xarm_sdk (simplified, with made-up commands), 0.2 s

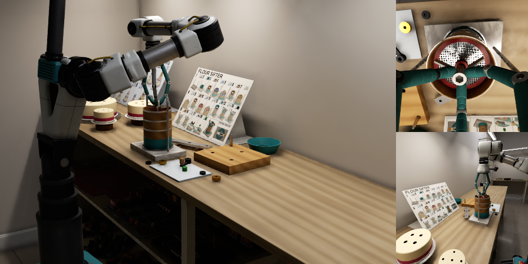R 426 -23 205, 2 -5 -100, 64 77 -3, 14, tips 0 -16 198, 10 5 198, -12 6 198. Base. Camera -807 -1788 674, 61 75 -26, 78 -63 0
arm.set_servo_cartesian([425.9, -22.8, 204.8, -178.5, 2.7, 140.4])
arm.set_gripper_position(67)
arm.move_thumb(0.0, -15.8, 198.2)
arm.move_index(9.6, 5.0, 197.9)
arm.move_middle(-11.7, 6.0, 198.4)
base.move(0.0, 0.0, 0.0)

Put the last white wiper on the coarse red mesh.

arm.set_servo_cartesian([426.9, -22.5, 197.8, -178.3, 2.9, 140.2])
arm.set_gripper_position(0)
arm.move_thumb(-1.0, 3.2, 191.2)
arm.move_index(-1.9, -5.9, 192.6)
arm.move_middle(3.7, -9.5, 190.4)
base.move(0.1, 0.0, 0.0)
